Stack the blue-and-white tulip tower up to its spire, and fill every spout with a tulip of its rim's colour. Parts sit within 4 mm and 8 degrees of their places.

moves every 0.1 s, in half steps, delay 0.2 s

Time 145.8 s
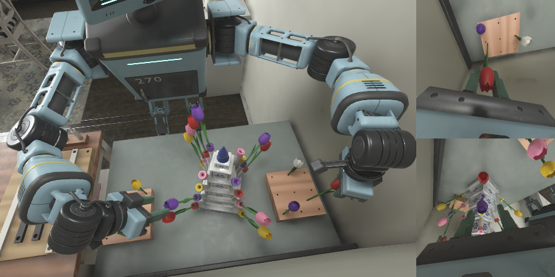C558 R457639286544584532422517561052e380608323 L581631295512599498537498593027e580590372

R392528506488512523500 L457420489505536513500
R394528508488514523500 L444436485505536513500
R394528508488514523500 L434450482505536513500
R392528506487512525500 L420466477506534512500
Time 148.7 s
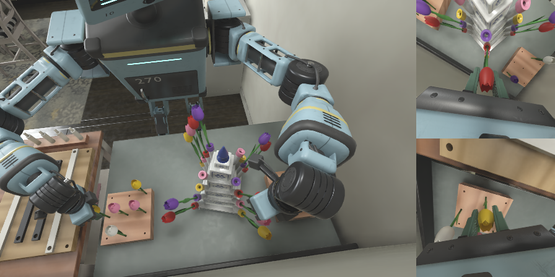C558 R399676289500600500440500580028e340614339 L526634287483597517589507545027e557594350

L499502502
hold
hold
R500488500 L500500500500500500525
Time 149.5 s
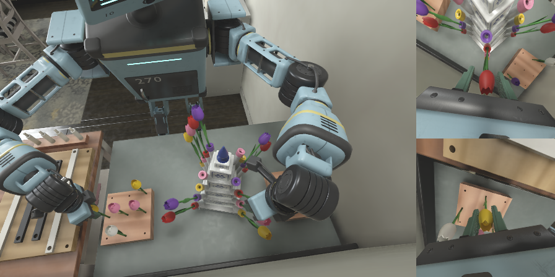C558 R399670289500600500440500580027e340612339 L526636287483597518589508545052e557594351

R501414498504502498500 L505476496
R503404500506504495500 L509456491
R507398500507506493500 L515442489
R512396501509508491500 L529438487498500496500e477458494
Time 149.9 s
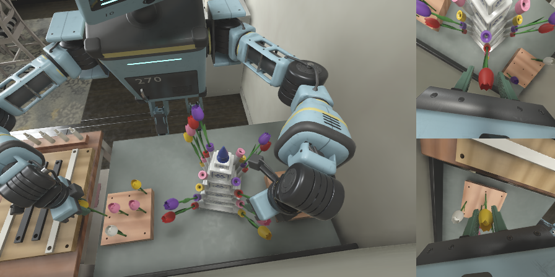C558 R399652289502600502441500581027e340605338 L527630286483597518589508545052e555592350

R519396501510510490500e518454488 L548448485495500494500e486460500
R529398501510510490500e525450486 L572470485490500493500
R539398501513510489500e533440484 L591496486487498491500
R553410501513510489500e543444481 L595528494484498488500
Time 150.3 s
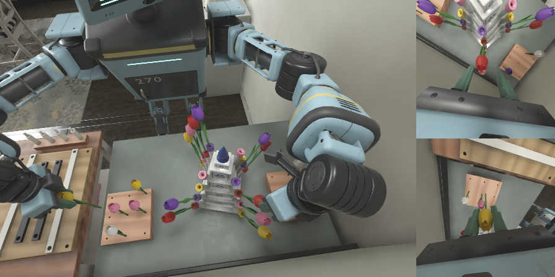C558 R402629290510599508447498585027e343596336 L537620283486598514589506545052e553584350

R566416498511512488500e549438483 L585550502480500486500
R582432499512512487500e558450480 L570572513480500486500
R592448499512512487500 L551586522480498486500
R602468499511510488500 L536592526482498487500
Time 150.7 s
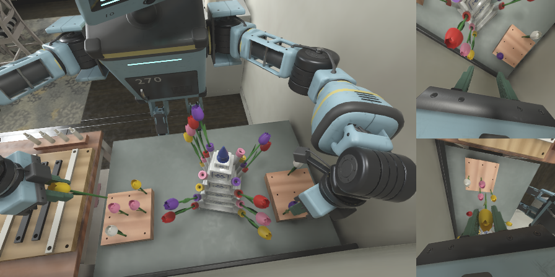C558 R416612290519597516453495588027e354584332 L555629283495600501589504545052e566589358

R606486497510508490500 L527598527484500488500
R610498497509508491500 L521598525484500488500
R609506499509508491500 L518592523485500490500e536532543
R608508501509508491500 L513586517487500491500e524526532
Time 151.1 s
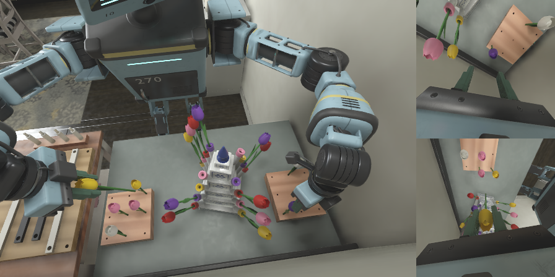C558 R439607290528593522459491591027e370582327 L562650289505599488589501545052e579599370

R607510498509508491500 L510578510489498492500e517526527
R599514499507508490500 L505556503491498496500
R591524503506506492500 L502538501495500497500
R567526506503504495500 L500516500497500498500
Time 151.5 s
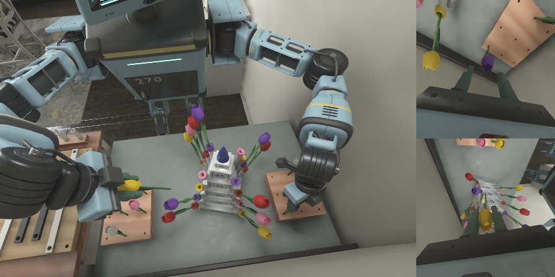C558 R461610290535590527463487592027e388583325 L564666291510597480589500546052e583604375

R545530510502504497500 L500504500
R523526506
R509516504
hold
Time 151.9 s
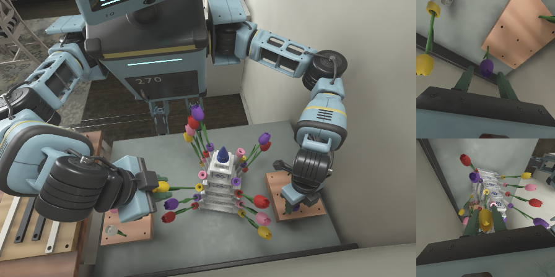C558 R472615291538588528466486593027e394587324 L564668291511597478589500546052e583605376

hold
hold
R500504503 L503506495
R501508506500500497500 L507512493
R501516508 L510522493500502500500
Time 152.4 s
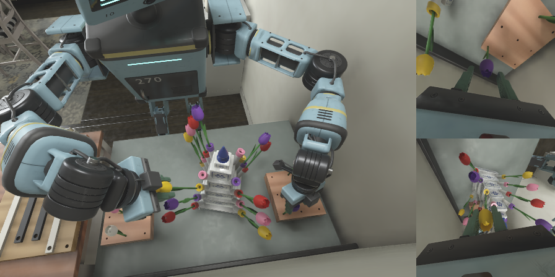C558 R473616291538588527466486593027e394587324 L564668291511597479589500546052e583605375

R502522511500500497500 L509530491
R506526512 L505536493
R510528510 L502538497
R515532510 L500530500
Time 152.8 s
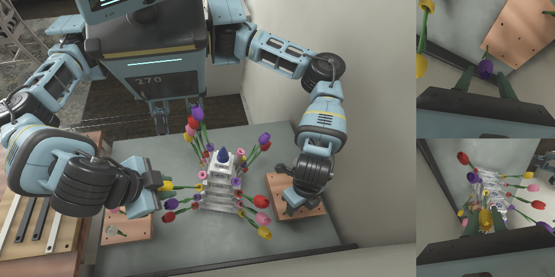C558 R473620293540588527465487593027e391590323 L566674290511597478589500545052e582608374

R516536512 L502520501500500500474
R515536513
R515534513 L500502500
R510524510
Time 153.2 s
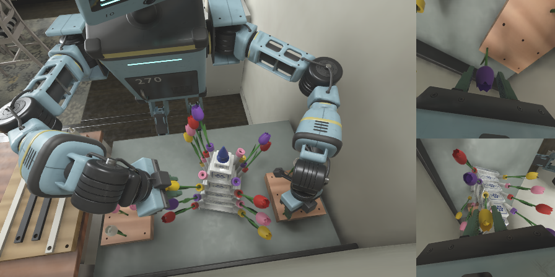C558 R476627296540588527465487593027e391594323 L566679290511597479589500545036e582610374

R507514505
R503506502
hold
hold
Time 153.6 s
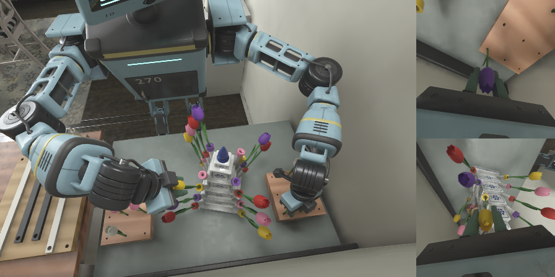C558 R478631297540588527465487593027e392596323 L566679289511597478589500545027e582610374

R500502500499500502525 L500488500
L500474500
R502500501500500500500 L500452500
R500498500 L500436500e505470503
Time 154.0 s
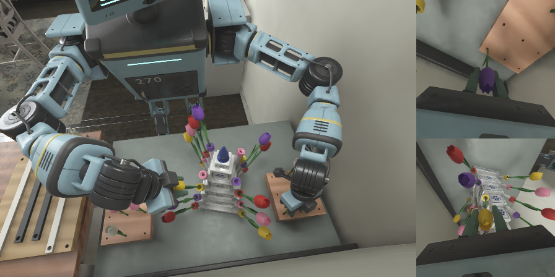C558 R478632297539588526465487593044e392596323 L566677289511597478589500545027e582609374

R495490497 L500424500502502501500e505464506
R487478493 L497416500503504502500e502466501
R479458488 L496408502504506505500e500466500
R471448482500502500500 L492402501505510506500e499464502
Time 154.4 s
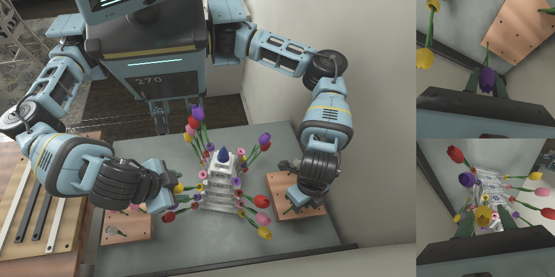C558 R477629297540588527465487593052e391595323 L566661290510597479590500543027e583603375

R457456481499504502500 L487400501507512507500e493464495
R439480486497506505500 L480398500506514509500e490464490
R423510491495510507500 L473396500506514509500e484460484
R414540497494514508500 L467400501509514509500e478458479
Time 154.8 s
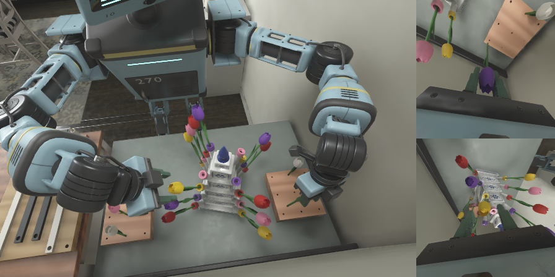C558 R468621293539589524468488594052e385590323 L563640290503598482593504536027e582595374

R411558500494516508500 L456408500509514509500
R413560502494516508500 L448410497506514509500
R412564503496516509500 L440418499506514509500
R409564504495516511500 L431420500506514509500
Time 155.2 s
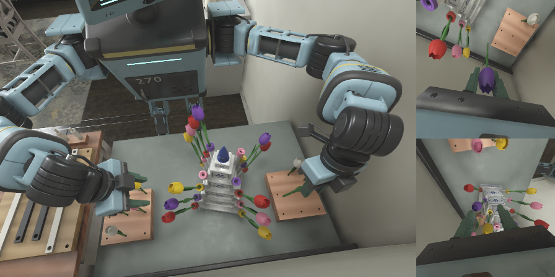C558 R450632293536592516480491598052e366594326 L554619290494599487596509526027e576586369

R407564503493516510500 L422426499507514507500
R410562502493514510500 L421432497507514507500
R417566502494514508500 L421444500506512509500
R424568503494516508500 L427458502506510509500e461474479
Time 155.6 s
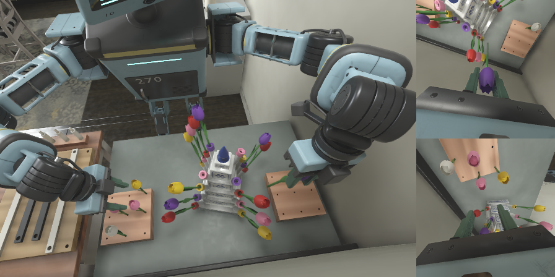C558 R430645293531595508492495600052e349599332 L539603289487599493598514517027e567579361

R442570503494514508500 L442484505504508505500
R458568500494512508500 L460502508502506504500
R478554499497510508500 L478514507
R491536499497506505500e500504500 L492512504
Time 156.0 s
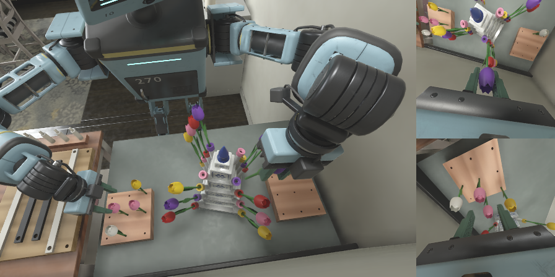C558 R417660294526597500503499600052e340604338 L526598291483598497598518511027e561576358

R499516502499502502500 L499506502
R499504502
hold
hold
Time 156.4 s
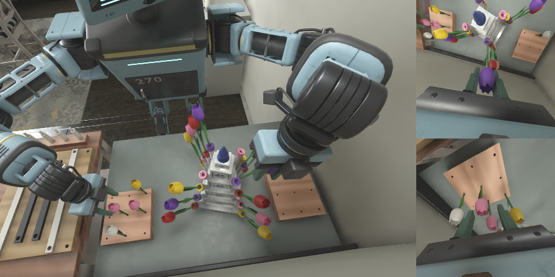C558 R416665294524597499506500600052e340605338 L525600291482598497598518511027e562577358

R502504494 L498504499
R503510490 L494506498500502497500
R504520488 L490512497501502496500
R501530488 L487518498
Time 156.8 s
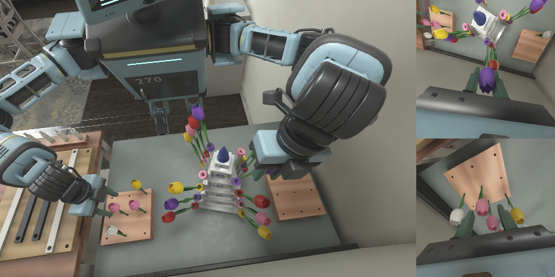C558 R416666293524597499506500600052e340605338 L524600291482598497598518510027e562577358

R500536493 L488524499503500500500
R501536498 L493528500504500501500
R500528500 L495536504506502499500
R500520500500500500474 L495540507507502500500
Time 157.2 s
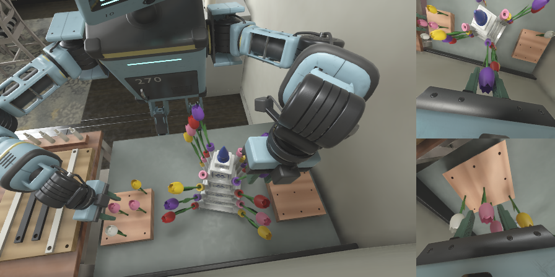C558 R416673291524597499506500600052e342608337 L522605291484599499598516510027e561579356

L494542508
L495538507504500501500e509512504
L498526506504500501500
L498514503
